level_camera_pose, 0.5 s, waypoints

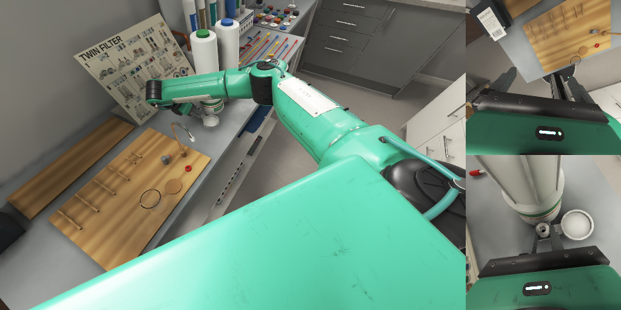R -156 544 593, 46 76 45, 71 -1 -71, 26. L -419 196 116, 0 100 0, 90 0 43, 110. Base. Head -25 57. Camera 580, 0 84 55, 100 0 0
R461636398546576545571499429026 L395549279500600500590500543110 B500500500 E500500

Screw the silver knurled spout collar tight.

R460636399565576509515500401018 L396549279
